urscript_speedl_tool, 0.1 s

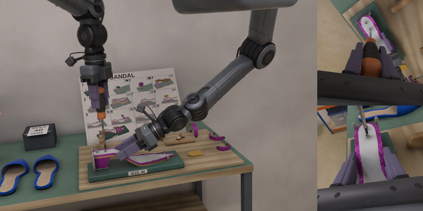R -153 426 1055, -88 45 -15, -17 0 99, 50. L -200 255 1047, 0 100 0, 51 0 86, 30. Base. Camera 504, -2 25 97, 100 7 0

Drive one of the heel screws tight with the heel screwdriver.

speedl(in_tool([0.000, 0.000, 0.000, 0.00, 0.00, 0.00]), a=5) # right
rq_move(128) # right
speedl(in_tool([-0.001, -0.001, -0.004, 0.01, 0.02, -2.15]), a=5) # left
rq_move(195) # left
set_base([0.000, 0.000, 0.00])
